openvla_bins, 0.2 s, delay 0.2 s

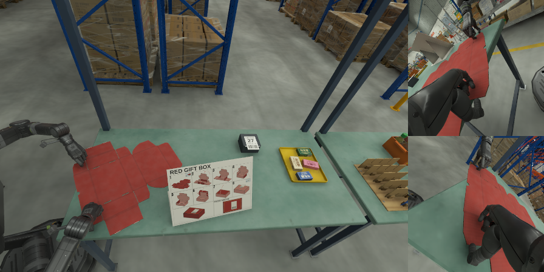R -532 397 968, -10 65 75, -22 -75 62, 38, tips 14 7 108, 16 78 107, 6 43 74, -9 40 66, -21 39 59. L -723 167 1175, 3 77 64, -76 -40 51, 15, tips 16 -26 105, 17 -69 106, 6 -44 66, -10 -40 59, -21 -40 54. Base. Camera 1014, 9 -70 -71

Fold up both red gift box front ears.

129 128 126 127 129 127 78 128 129 128 128 128 128 128 128 128 128 128 128 128 128 128 128 128 128 128 128 128 81 127 131 129 128 125 129 128 128 129 128 128 128 128 128 129 128 128 128
